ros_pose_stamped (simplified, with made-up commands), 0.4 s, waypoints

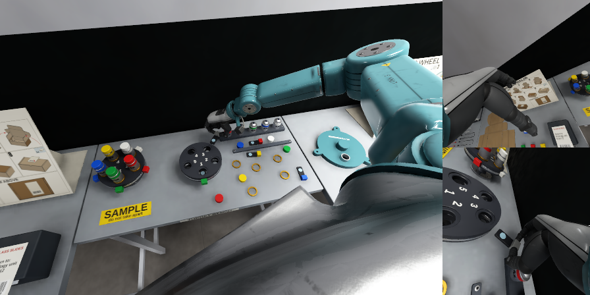R 498 -258 61, 0 0 -100, 82 58 0, 7, tips 18 31 107, 18 61 108, 6 45 62. L 446 351 528, 0 0 -100, -100 0 0, 96, tips 15 12 123, 21 -106 124, 4 -106 125. Base. Head -31 54. Camera 105 -38 588, 50 -31 -81, -52 -85 0
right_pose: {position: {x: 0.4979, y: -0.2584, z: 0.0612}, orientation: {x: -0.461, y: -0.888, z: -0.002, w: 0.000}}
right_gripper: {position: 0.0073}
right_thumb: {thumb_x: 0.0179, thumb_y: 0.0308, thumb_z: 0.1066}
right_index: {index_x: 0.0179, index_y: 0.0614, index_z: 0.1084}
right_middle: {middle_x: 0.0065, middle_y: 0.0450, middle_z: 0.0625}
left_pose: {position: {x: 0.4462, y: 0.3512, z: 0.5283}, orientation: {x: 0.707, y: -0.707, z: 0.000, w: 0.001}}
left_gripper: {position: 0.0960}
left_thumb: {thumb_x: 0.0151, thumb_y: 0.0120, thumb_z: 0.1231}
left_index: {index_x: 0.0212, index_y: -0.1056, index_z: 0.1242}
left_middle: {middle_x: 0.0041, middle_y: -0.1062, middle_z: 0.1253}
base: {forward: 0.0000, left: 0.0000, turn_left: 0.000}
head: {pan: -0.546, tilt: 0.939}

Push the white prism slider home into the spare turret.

right_pose: {position: {x: 0.4982, y: -0.2540, z: 0.0586}, orientation: {x: -0.465, y: -0.885, z: -0.004, w: -0.001}}
right_gripper: {position: 0.0000}
right_thumb: {thumb_x: 0.0177, thumb_y: 0.0388, thumb_z: 0.1025}
right_index: {index_x: 0.0200, index_y: 0.0503, index_z: 0.1028}
right_middle: {middle_x: 0.0065, middle_y: 0.0450, middle_z: 0.0624}
left_pose: {position: {x: 0.4458, y: 0.3509, z: 0.5285}, orientation: {x: 0.707, y: -0.707, z: 0.000, w: 0.001}}
base: {forward: -0.0002, left: -0.0001, turn_left: 0.000}
head: {pan: -0.543, tilt: 0.938}
